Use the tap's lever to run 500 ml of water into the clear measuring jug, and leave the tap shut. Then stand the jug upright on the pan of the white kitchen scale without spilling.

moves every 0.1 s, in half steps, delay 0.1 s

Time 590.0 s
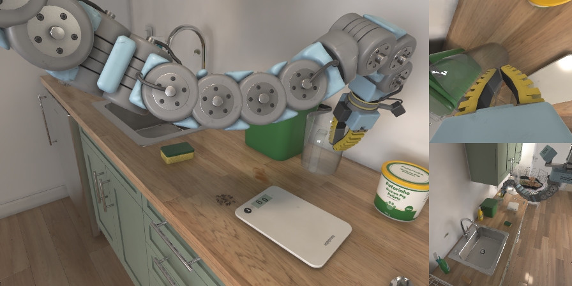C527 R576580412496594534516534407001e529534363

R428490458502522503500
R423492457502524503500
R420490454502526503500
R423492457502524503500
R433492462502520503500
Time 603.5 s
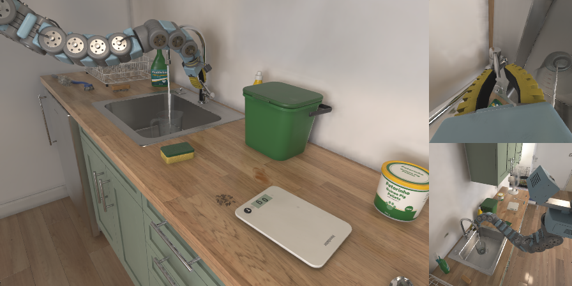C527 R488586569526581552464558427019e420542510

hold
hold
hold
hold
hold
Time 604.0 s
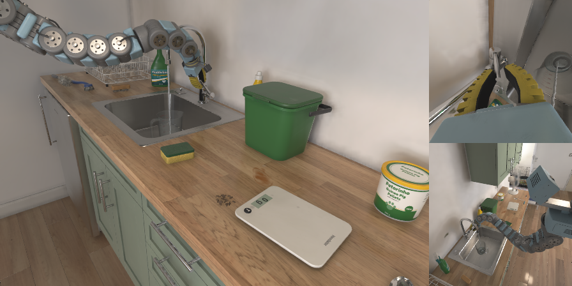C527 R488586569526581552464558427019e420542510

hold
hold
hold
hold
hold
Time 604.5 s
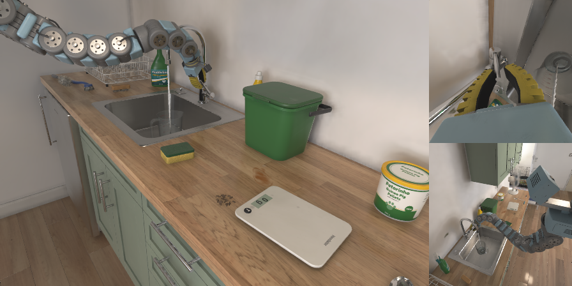C527 R488586569526582552464558427019e420542510

hold
hold
hold
hold
hold
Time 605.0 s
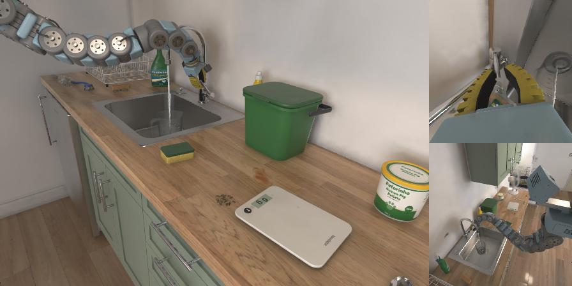C527 R488586569526582552464558427019e420542510

hold
hold
hold
hold
hold
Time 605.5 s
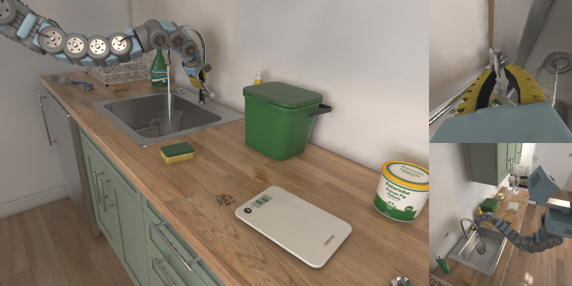C527 R488586569526582552464558427019e420542510

hold
hold
hold
hold
hold
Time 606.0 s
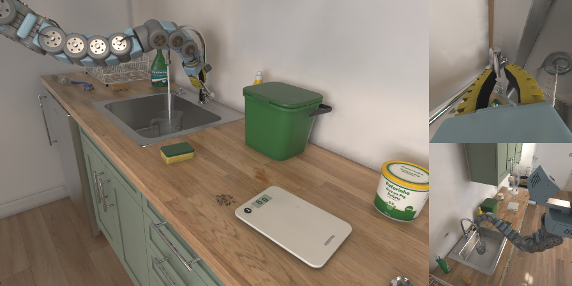C527 R488586569526582552464558427019e420542510

hold
hold
hold
hold
hold
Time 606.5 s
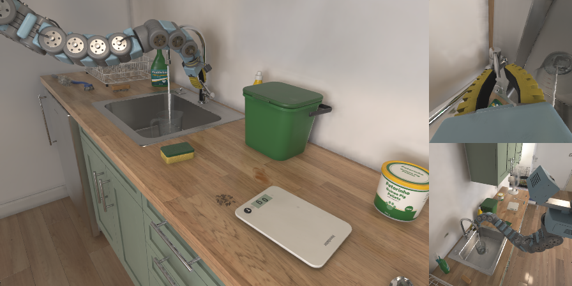C527 R488586569526582552464558427019e420542510

hold
hold
hold
hold
hold
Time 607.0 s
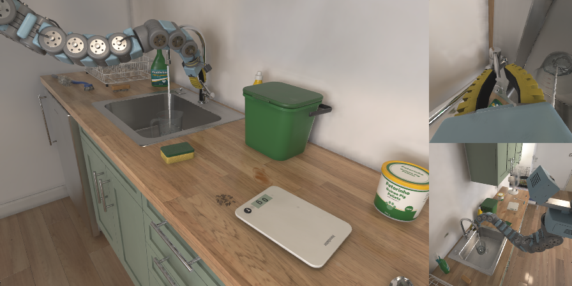C527 R488586569526582552464558427019e420542510

hold
hold
hold
hold
R498504501
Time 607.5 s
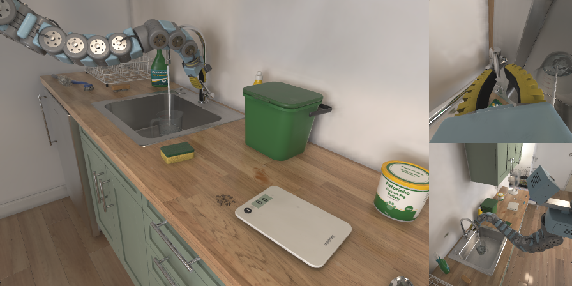C527 R488586569526582552464558427019e420542510

R507494507
R519482516
R530472525
R533476526
R529478523
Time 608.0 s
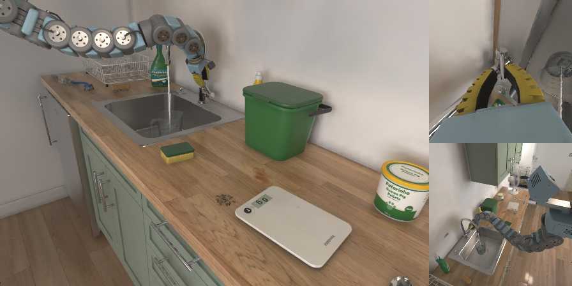C527 R493582574525582552464557426019e424534519

R517490513
R507496507
hold
hold
hold
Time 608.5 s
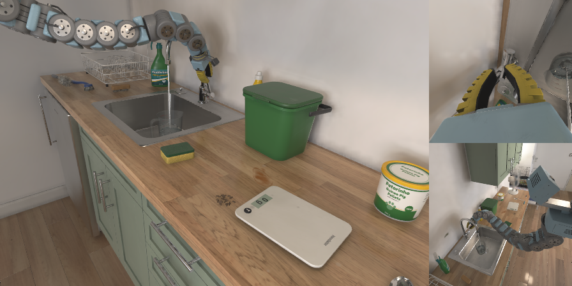C527 R495581575525582551464557426019e425531521

hold
hold
hold
hold
hold
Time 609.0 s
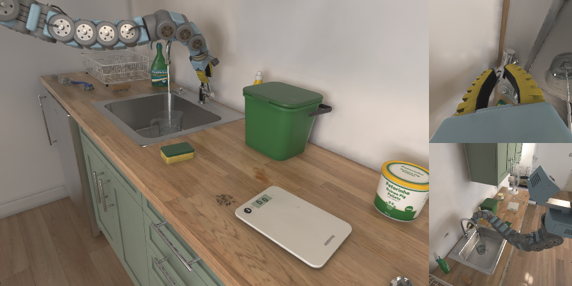C527 R495581575525582551464557426019e425531521

hold
hold
hold
hold
hold
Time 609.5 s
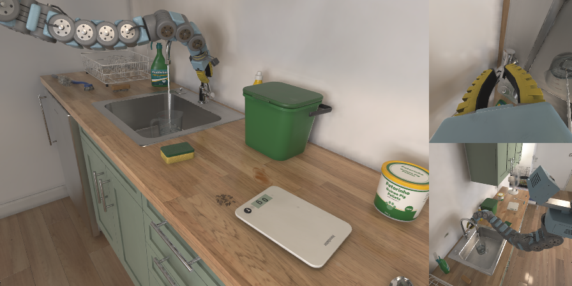C527 R495581575525582551464557426019e425531521

hold
hold
hold
hold
hold
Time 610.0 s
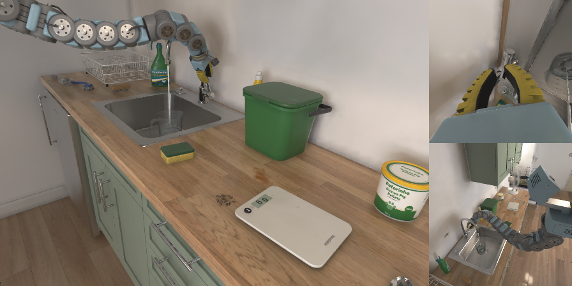C527 R495581575525582551464557426019e425531521

hold
hold
hold
hold
hold
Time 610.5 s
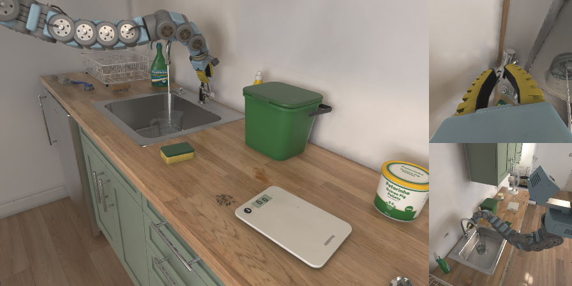C527 R495581575525582551464557426019e425531521

R505498504
R515496511
R526494519
R528496522
R525496521
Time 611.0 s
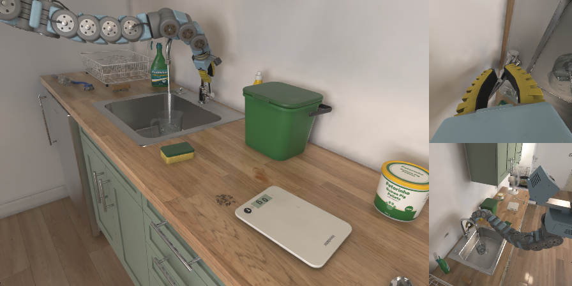C527 R498580578525582552464557426019e428526526

R519498516
R513498511
hold
hold
hold
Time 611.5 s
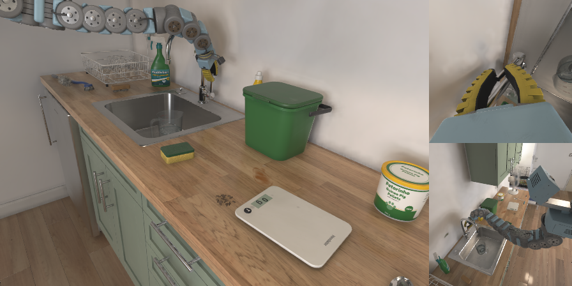C527 R501580580525582551464557426019e431521528

R499498498502500499522
R493494493502500499524
R490480493
R491464494500500500505
R493444483
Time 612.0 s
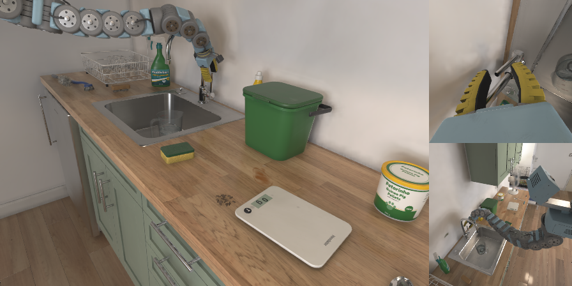C527 R499576578525582552464557426047e428523526

R484440464
R470466441
R460494423498496501500
R449518418493490505500
R441532429489482505503
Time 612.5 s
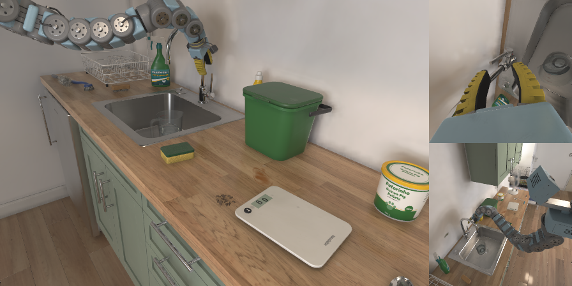C527 R490569562524583550466556424047e423528509

R436546435485478506500
R434554442483474507500
R433560455484476509500
R432566463486480508500e483548453
R433574475492486506500
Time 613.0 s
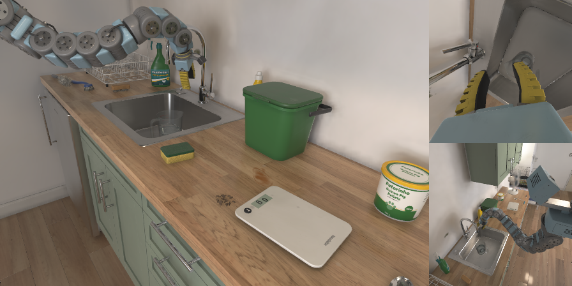C527 R472583548511591541481542412051e418539492

R436578489495490503500
R438578500
R440580506500498503500
R445574510
R453564509
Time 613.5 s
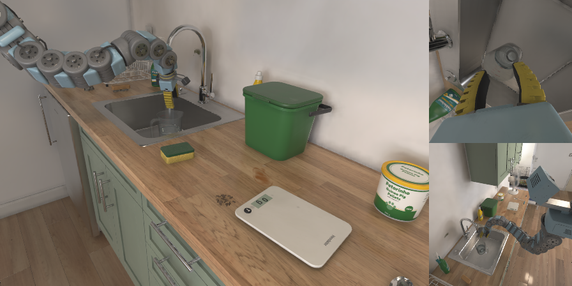C527 R455605548508592539484540410051e408554485

R465546506
R477532502
R492512503
hold
hold
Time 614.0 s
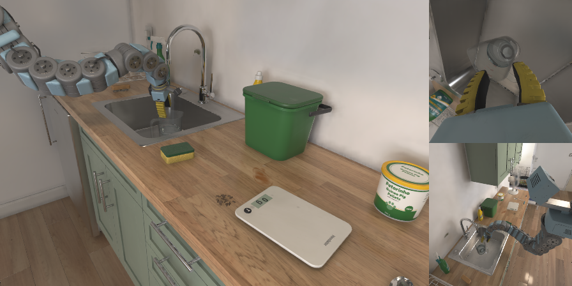C527 R450612549508592539484540410051e404559484

R500500500
hold
hold
hold
hold
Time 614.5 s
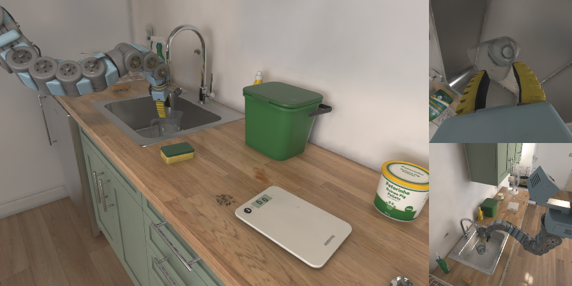C527 R450612549507592540484540410051e405559484

hold
hold
hold
hold
hold
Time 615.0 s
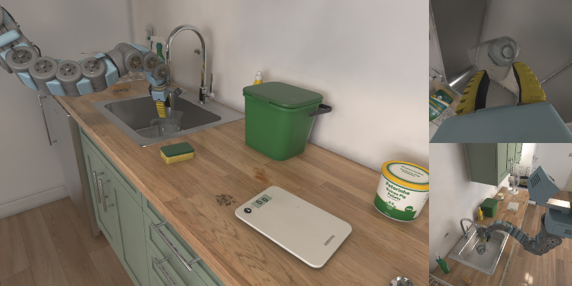C527 R450612549507592539484540410051e405559484

hold
hold
hold
hold
R506490498
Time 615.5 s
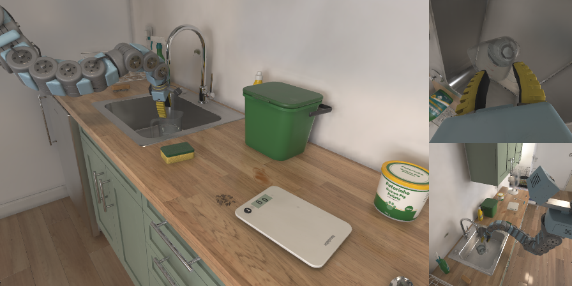C527 R450612549507592539484540410051e405559484

R515478497
R529458496
R543440494
R553426492
R555420490
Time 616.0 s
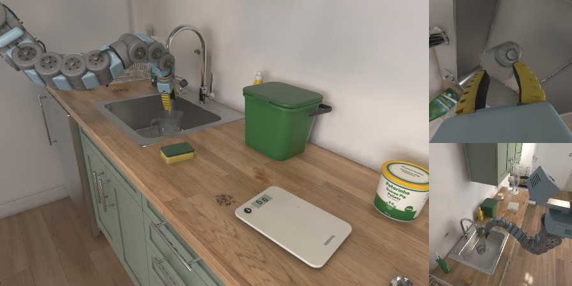C527 R459599547507592540484540410051e411551486

R561416496500502500500
R561418503502504499500
R567426518508512497500
R571432533512518496496
R570442546514524495500
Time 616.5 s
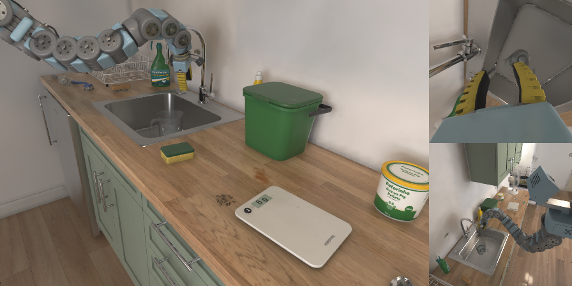C527 R477578550512589544477546414051e421536496

R571448558517526493500e513460562
R568460567517524493500e512464572
R564472575513522493500
R552486579507514495500
R539498575
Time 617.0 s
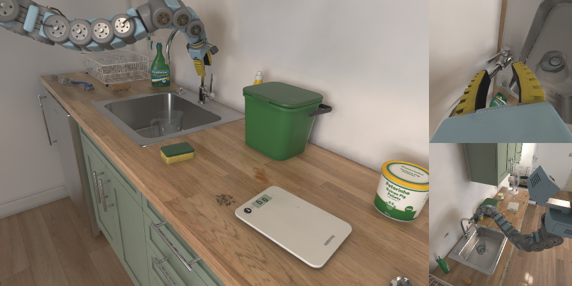C527 R494568569523582552464557426048e426524517

R526502557
R516502536
R506504515
R502502506
hold
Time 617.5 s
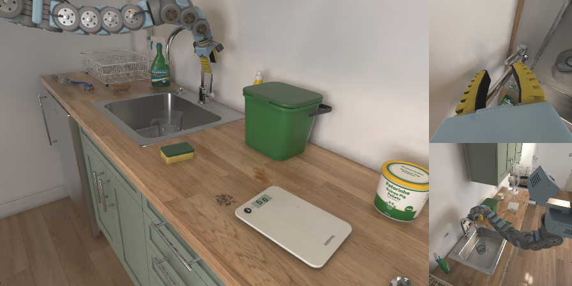C527 R498568578524582551464557426048e428519526

hold
hold
R504516499502500499492
R507532500502502499481
R504540499
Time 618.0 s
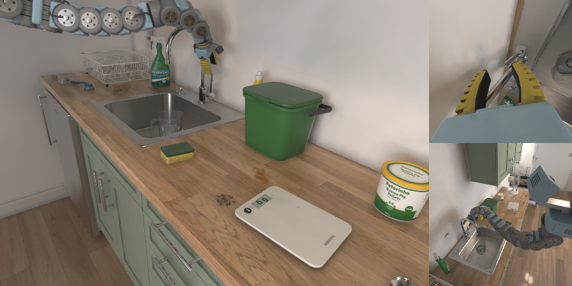C527 R499572578525582551464557426035e428521526

R504540502502500499483
R504538502
R504528502
R501514502
R498504497
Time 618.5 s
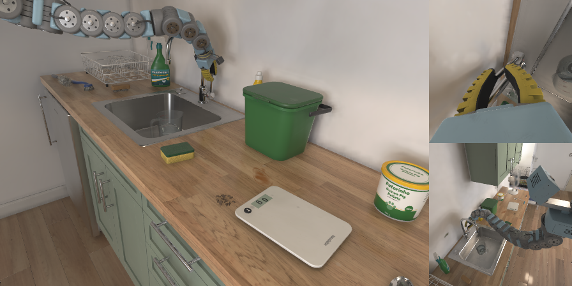C527 R500580579526581552464558427019e429525526

R485504489
R472506478
R465512471
R466516473498500501500
R476516483
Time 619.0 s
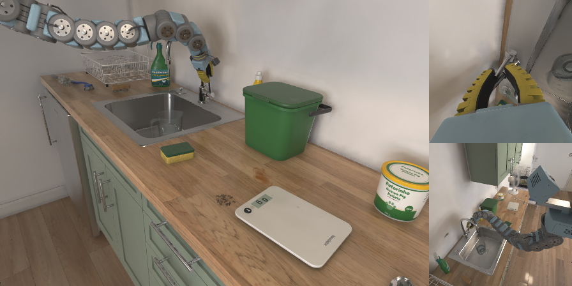C527 R494581574526581552464558427020e424534519

R492506496
R511500512
R525494521
R534486527
R532492524
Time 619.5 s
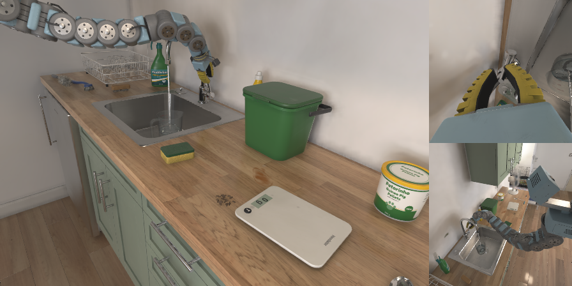C527 R497581577525582552464557427019e427528524

R528494522
R520496515
R510500507
hold
hold
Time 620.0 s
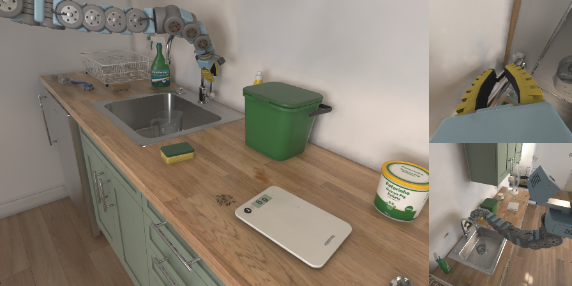C527 R501581580525582551464557426019e431521528

hold
R500498500502500499522
R494494495502500499523
R491480491
R491462491500500500503
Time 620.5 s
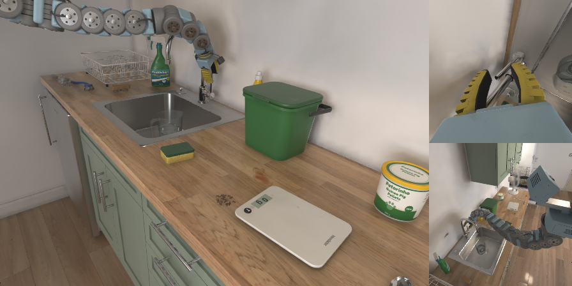C527 R500578579525582552464558427044e429523527

R489446481
R483440466
R471462442
R461492425498498501500
R447520420492490503500
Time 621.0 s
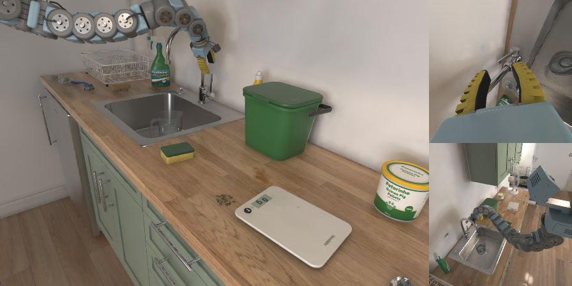C527 R493568566526582551464557426047e424526514

R440532427489482505503
R437542437485476506500e489536427
R436550442483474507500e495540435
R435558453484476509500e492542447
R432566463486480508500e483544456
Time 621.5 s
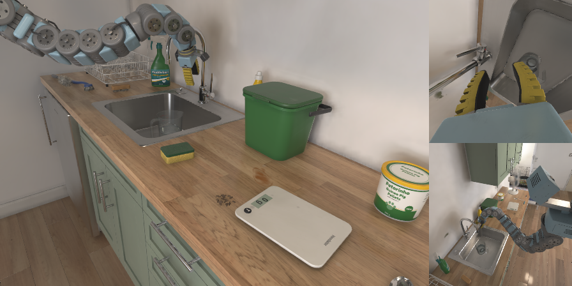C527 R476579550513589543478545414051e420536495

R433572475489486505500e472544461
R436576487493490505500e467552464
R438578500e466554470
R439580507e461556474
R445584505e464554481
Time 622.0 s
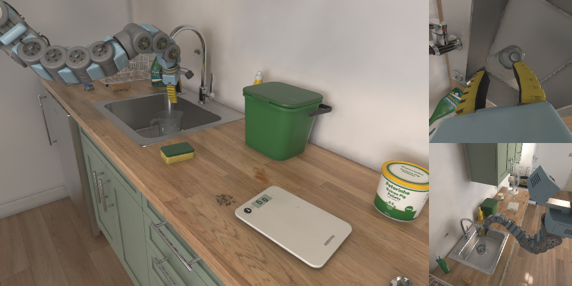C527 R459599548508592539484540410051e411550486

R452576505e468544483
R465548506
R475532503
R491514504
hold
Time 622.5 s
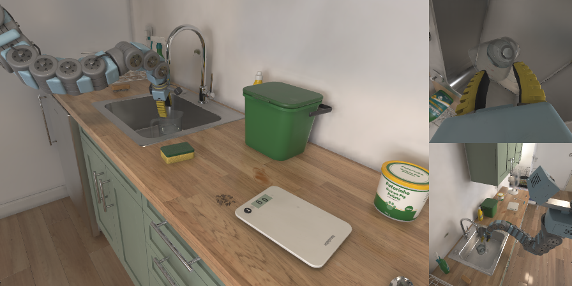C527 R450612549508592539484540410051e405558484

hold
hold
R499500498
hold
hold
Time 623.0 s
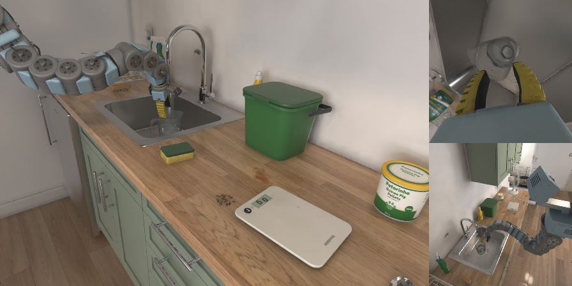C527 R450612549507592539484540410051e405558484

hold
R499516498
R496536498
R496552498498498501500
R497558500
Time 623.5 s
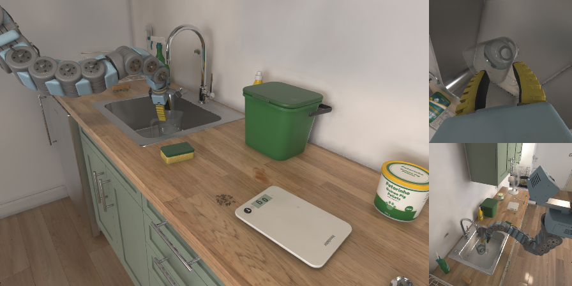C527 R450619549506592539484539409051e403562485

R498560501
R499560498
R499550498
R499536498
R502518499
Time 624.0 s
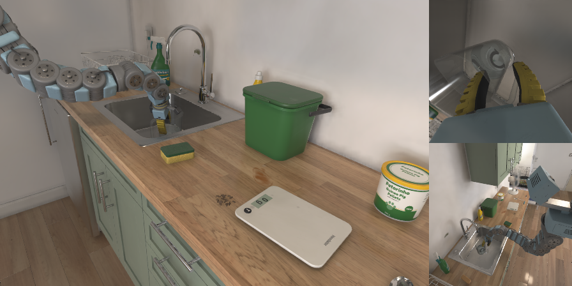C527 R449633549506592539484539409051e401570488

R503506500
hold
R500500500500500500460
R499500498500500500460
R500500500500500500460
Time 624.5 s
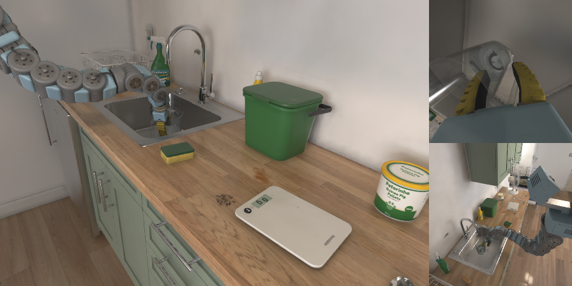C527 R449634549506592539485539409035e401570488

R500500500500500500465
hold
hold
hold
hold
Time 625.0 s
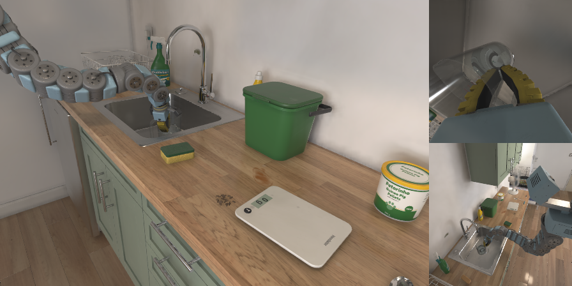C527 R450634549507592539485539409002e401570488

R499488498
R498470497502502499500
R500442500506502498500
R500416500507500500500
R497400495507500500500e513456466
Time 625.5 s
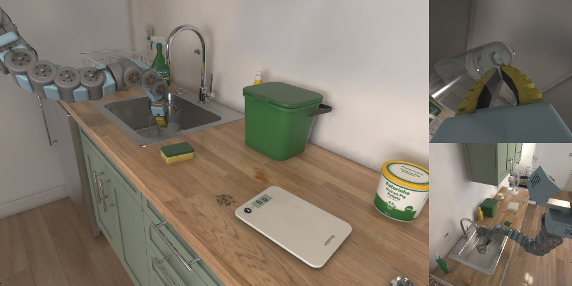C527 R449623548507592539484540410002e402565484

R493394490e512450462
R487398482e511448457
R486396478e511448457
R486400470506500501500e511448453
R492406459504502502500e510448449
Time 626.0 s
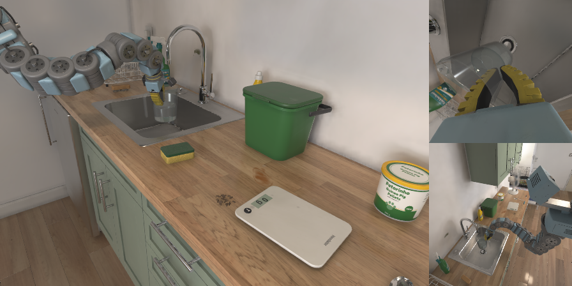C527 R445596542508591541484541410002e405551473

R501420440503504500500e506456444
R510432424503508500500
R514450409503510500500
R517462407503510500500
R517470404503514500500
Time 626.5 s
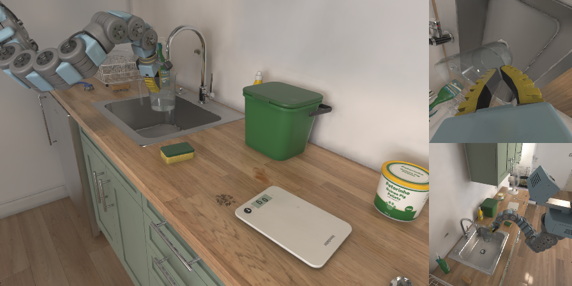C527 R447580521511591540477541412002e404541455

R514474403502518499500e477492430
R510484404502526499500
R506494409503532500500
R501500416503534500500
R499502420502534499500
